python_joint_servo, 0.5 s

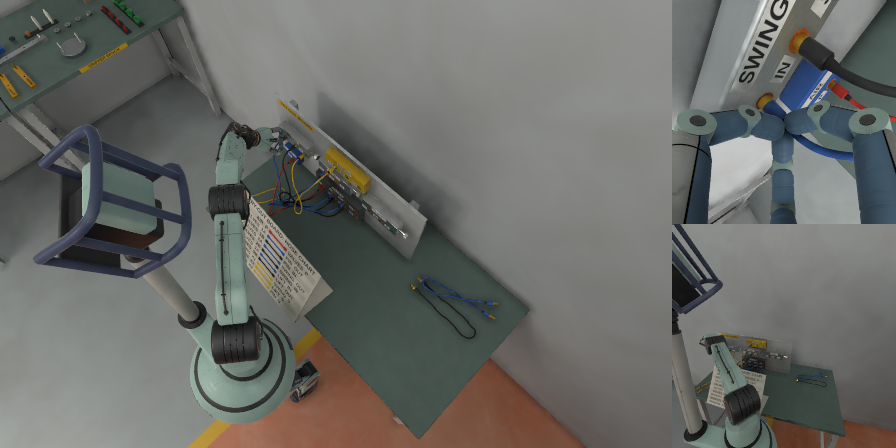R joints -53 63 50 -54 48 -96, 570 543 965, 68 -1 -74, -74 0 -68, 3, tips 0 -9 130, 10 4 134, -8 4 134. Torso joints 304. Base. Camera 66 -338 2278, 28 32 -90, 72 -69 -2
arm.servo_j([-0.921, 1.097, 0.871, -0.937, 0.837, -1.679])
arm.gripper.move(0.003)
arm.move_thumb(0.000, -0.009, 0.130)
arm.move_index(0.010, 0.004, 0.134)
arm.move_middle(-0.008, 0.004, 0.134)
torso.move(0.304)
base.move(0.000, 0.000, 0.000)

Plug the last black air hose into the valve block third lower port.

arm.servo_j([-0.921, 1.097, 0.868, -0.938, 0.837, -1.679])
arm.gripper.move(0.024)
arm.move_thumb(0.000, -0.019, 0.133)
arm.move_index(0.017, 0.010, 0.133)
arm.move_middle(-0.017, 0.010, 0.132)
base.move(0.000, 0.000, 0.001)
